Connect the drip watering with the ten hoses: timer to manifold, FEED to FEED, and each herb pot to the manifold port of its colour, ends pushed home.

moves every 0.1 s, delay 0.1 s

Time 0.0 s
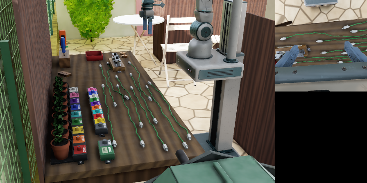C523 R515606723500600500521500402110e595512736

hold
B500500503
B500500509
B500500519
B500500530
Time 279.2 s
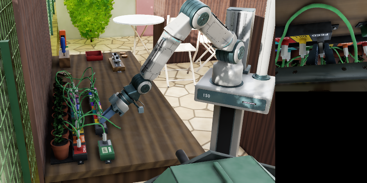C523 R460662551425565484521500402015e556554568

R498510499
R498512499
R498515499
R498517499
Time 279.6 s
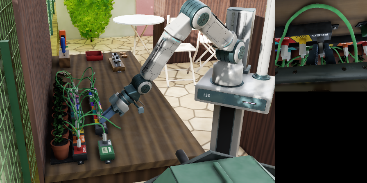C523 R460662551425564484521499402015e556554568

R498520499
R498522499
R498525499
R498527499
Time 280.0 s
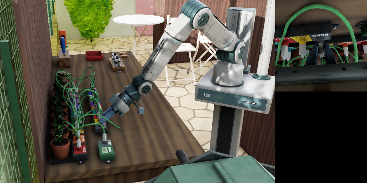C523 R460662551424562483521499402015e556555567

R497503498500500499500
hold
hold
hold
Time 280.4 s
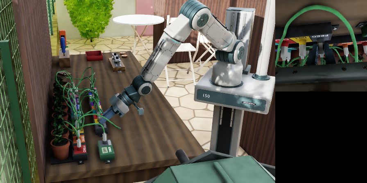C523 R460662551424563483521499402015e556555567

hold
hold
R500500500500500500500
hold
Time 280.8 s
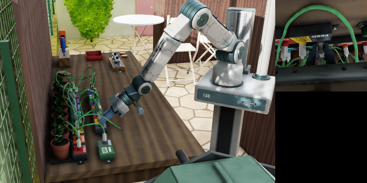C523 R460662551424563483521499402015e556555567

hold
hold
R500500500500500500514
hold
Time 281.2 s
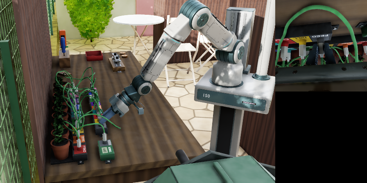C523 R459662551424563483521499402020e556555567

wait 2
R501499500
R507494501501500501500
R515487503
R524479505501500500500
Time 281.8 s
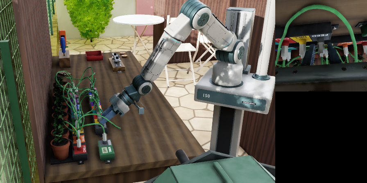C523 R460661552424563484521500402029e557554567

R529475508501500499500
R531474508501500496500
R531475507502500492500
R531475507503500487500
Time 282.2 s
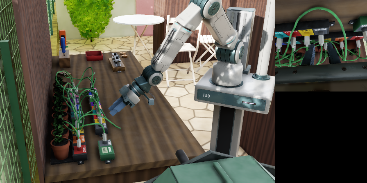C523 R472651554425564484521500402029e567542570

R532475508504500484500
R532474508504500483500
R532474507504500483500
R530475507504500483500
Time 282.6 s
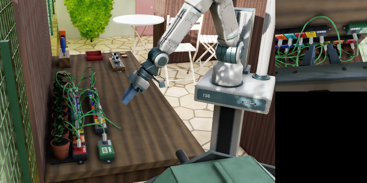C523 R486641557440579487521500402029e579529580

R526476506504500484500
R521480505503500487500
R516484504502500492500
R509491502501500496500
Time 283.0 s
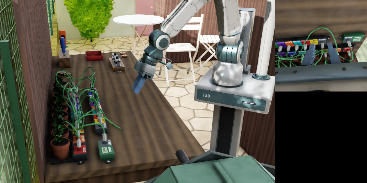C523 R497631560459591491521500402029e586523589

hold
hold
hold
hold
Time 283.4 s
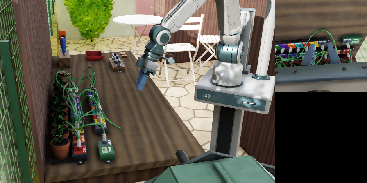C523 R500628560462592492521500402029e588521590

hold
R500500500500500500540
R500500500500500500540
R500500500500500500540
R500500500500500500540
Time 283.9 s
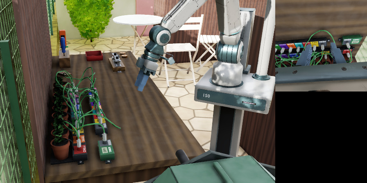C523 R500628560462592492521500402059e588521590

R500500500500500500540
R500500501500500500512
hold
R500500500
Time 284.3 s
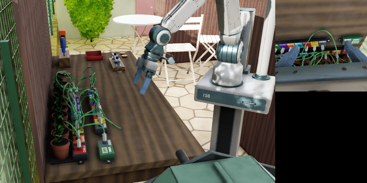C523 R500628560462592492521500402110e588521590

hold
hold
hold
hold
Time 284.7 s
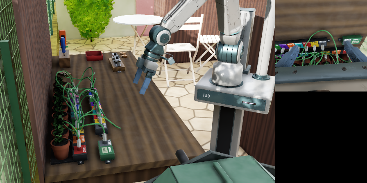C523 R500628560462592492521500402110e588521590

hold
hold
hold
hold
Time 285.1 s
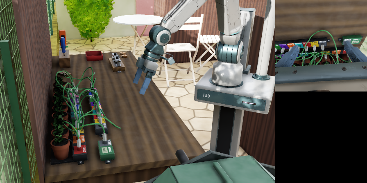C523 R500628560462592492521500402110e588521590

done
